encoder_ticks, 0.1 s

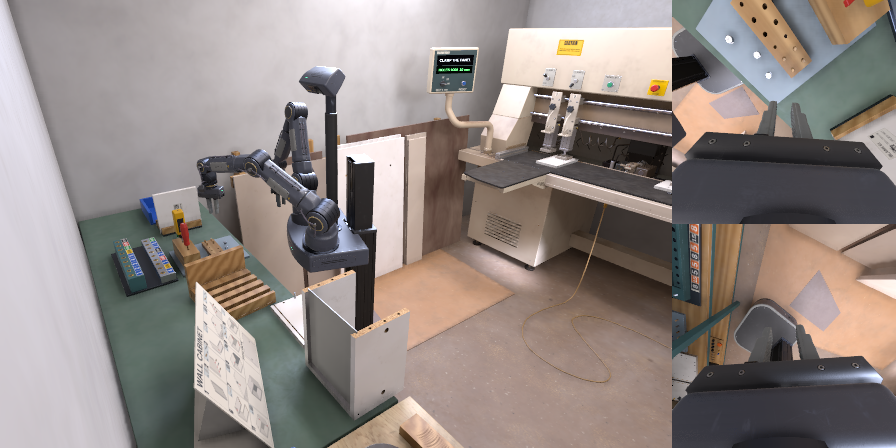R joints 64 0 -1 137 -19 26 -4, 152 -418 82, 0 0 -100, -71 -71 0, 34. L joints -44 69 -2 46 -13 80 110, 498 -184 178, 0 0 -100, 89 -45 0, 20. Torso joints 577. Base. Camera 396 1665 946, -23 -87 -43, -97 26 -1
2775,2052,2039,3605,1829,2345,2008,34,1551,2832,2029,2566,1898,2955,3299,20,577,0,0,2048

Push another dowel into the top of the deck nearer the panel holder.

2775,2052,2039,3605,1829,2345,2007,34,1577,2862,2021,2585,1896,2900,3286,20,577,0,0,2048
